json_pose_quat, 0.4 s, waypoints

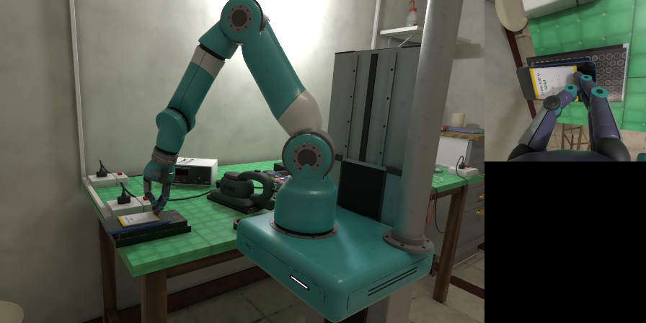R 307 -291 71, 21 -25 -94, -97 8 -24, 0, tips 0 21 115, 10 18 129, -10 19 130. Camera 547 470 360, -55 -81 -21, -83 55 4
{"arm": {"position": [0.307, -0.291, 0.071], "rotation": [0.003, 0.657, -0.735, 0.166], "gripper": 0.000, "thumb": [0.000, 0.021, 0.115], "index": [0.010, 0.018, 0.129], "middle": [-0.010, 0.019, 0.130]}}

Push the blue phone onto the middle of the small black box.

{"arm": {"position": [0.342, -0.287, 0.094], "rotation": [0.011, 0.738, -0.652, 0.170], "thumb": [0.000, 0.026, 0.111], "index": [0.010, 0.014, 0.129], "middle": [-0.010, 0.016, 0.129]}}
